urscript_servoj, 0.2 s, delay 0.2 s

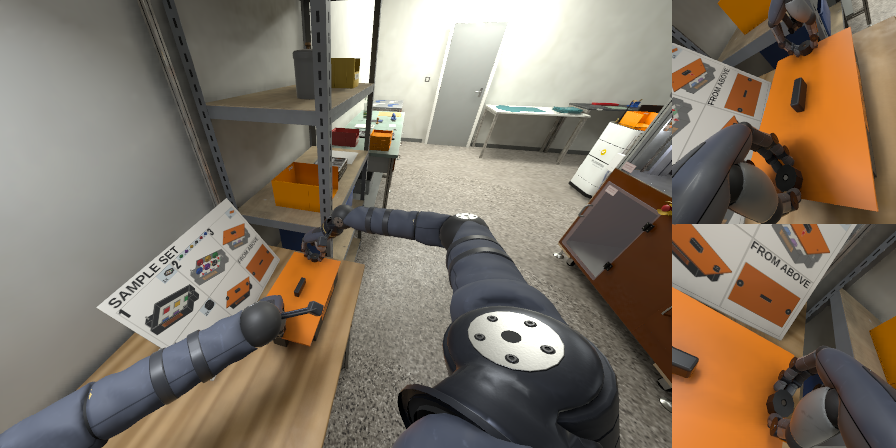R joints 62 62 -75 82 82 -42 -6, 604 -374 71, 0 -1 -100, 92 40 -1, 25, tips 15 27 124, 24 66 125, 6 68 125, -10 40 63, -21 39 57. L joints 67 2 -93 96 31 -78 75, 454 -151 73, 0 1 -100, -91 41 0, 25, tips 15 -28 124, 24 -68 125, 6 -68 125, -10 -40 63, -21 -39 57. Torso joints 760. Base. Head -41 36. Camera 117 -57 637, 61 -53 -59, -65 -76 0
servoj([1.0786, 1.0890, -1.3104, 1.4322, 1.4310, -0.7248, -0.1063]) # right
rq_move(189) # right
set_thumb([0.015, 0.027, 0.124]) # right
set_index([0.024, 0.066, 0.125]) # right
set_middle([0.006, 0.068, 0.125]) # right
set_ring([-0.010, 0.040, 0.063]) # right
set_little([-0.021, 0.039, 0.057]) # right
servoj([1.1728, 0.0306, -1.6233, 1.6781, 0.5460, -1.3621, 1.3084]) # left
rq_move(189) # left
set_thumb([0.015, -0.028, 0.124]) # left
set_index([0.024, -0.068, 0.125]) # left
set_middle([0.006, -0.068, 0.125]) # left
set_ring([-0.010, -0.040, 0.063]) # left
set_little([-0.021, -0.039, 0.057]) # left
set_torso([0.760])
set_base([0.000, 0.000, 0.0000])
set_head([-0.7073, 0.6303])

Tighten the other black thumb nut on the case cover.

servoj([1.0286, 1.0611, -1.2638, 1.6035, 0.8047, -0.9544, 0.9042]) # right
rq_move(227) # right
set_thumb([0.016, 0.033, 0.123]) # right
set_index([0.023, 0.064, 0.124]) # right
set_middle([0.006, 0.062, 0.123]) # right
set_ring([-0.010, 0.040, 0.059]) # right
set_little([-0.021, 0.040, 0.054]) # right
servoj([1.2833, 0.1396, -1.6900, 1.6565, 0.8690, -0.9128, 0.7005]) # left
rq_move(228) # left
set_thumb([0.015, -0.035, 0.122]) # left
set_index([0.023, -0.064, 0.125]) # left
set_middle([0.006, -0.063, 0.123]) # left
set_ring([-0.009, -0.040, 0.058]) # left
set_little([-0.021, -0.040, 0.053]) # left
set_base([0.000, 0.000, 0.0001])
